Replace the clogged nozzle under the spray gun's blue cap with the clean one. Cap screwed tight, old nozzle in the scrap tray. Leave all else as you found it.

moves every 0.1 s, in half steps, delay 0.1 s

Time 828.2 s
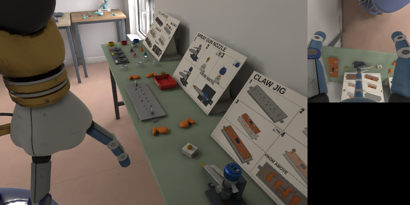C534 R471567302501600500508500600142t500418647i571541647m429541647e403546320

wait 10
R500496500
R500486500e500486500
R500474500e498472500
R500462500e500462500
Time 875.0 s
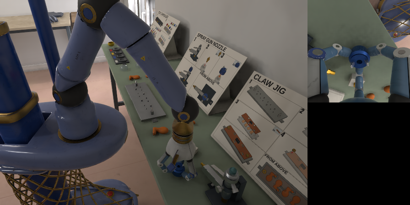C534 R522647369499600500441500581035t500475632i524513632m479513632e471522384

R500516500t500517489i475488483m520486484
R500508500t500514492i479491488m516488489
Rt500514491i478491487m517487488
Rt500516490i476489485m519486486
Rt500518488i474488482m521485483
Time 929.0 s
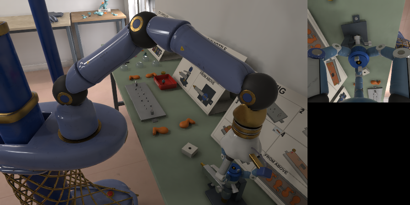C534 R553617342500600500406501533038t500473633i523513633m477514633e497539401

R500500500500416500500t500498499i502501499m499501499
R498500502500404500500t500495500i504502499m497502499
R500500500500402500500m496502500
R500500500500402500500i503501500m497501500
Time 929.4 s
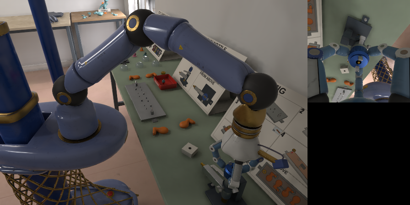C534 R552617342500600500404500472044t500469632i526515632m475515632e495537398

R500498500500402500500t500500501i501500500
R500498500502402500500
R500500500502402500500t500501500i500500501
R498500500500402498500
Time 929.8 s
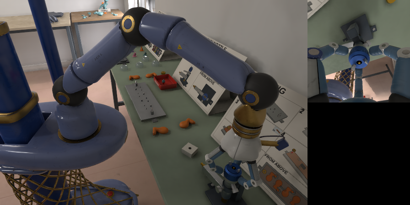C534 R553617342500600500449500414048t500468633i528516632m472516632e492535394

R498498500500402498500
R500498500500402500500
R502500500500404500500
R500500500502402500500
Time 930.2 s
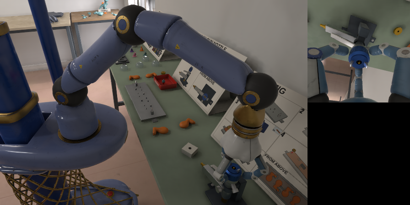C534 R553617342500600499521499402047t500469633i528516633m472516632e490534391

R500500500502404500500
R500500500500414500500
R500500500500430500500
R500498500500458500500
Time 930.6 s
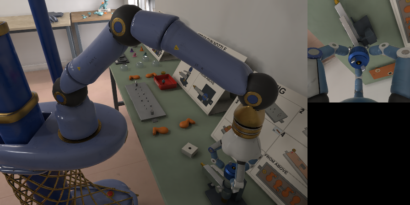C534 R553617342500600500578500437047t500469633i528516633m472516632e487533387

hold
hold
hold
R498500500t500501500i498499500m502499501
Rt500504500i496498500m504498501
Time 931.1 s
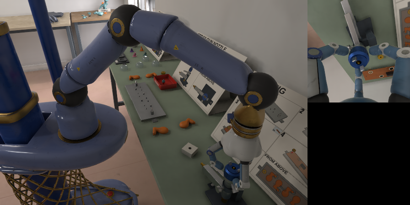C534 R553617342500600500585500447047t500469633i528516633m472516632e487533386

Ri495498500
Ri495498500m505497500
R500500500500504500500t500506500i500500499m501500500
R500500500500512500500t500502500i500500499
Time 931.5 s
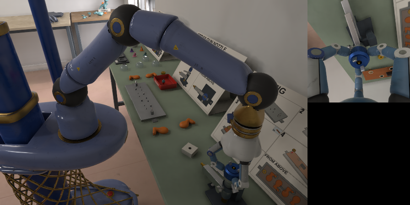C534 R552617342500600500585500447040t500472633i524514633m475514633e487532386

R500500500500538500500t500507497i489494494m511494494
R500500498500566500500t500513492i478488487m520487486
R500500500500588500500t500519488i473485480m525484480
R500500500500602500500i474487481
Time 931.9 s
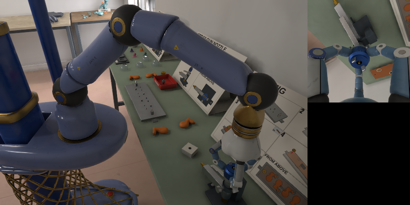C534 R552617342500600500566500425036t500475632i523512632m478513632e488533387

R500498500500606500500
R500498500498608500500m523485481
R500498500498610500500
R500498498500606502500
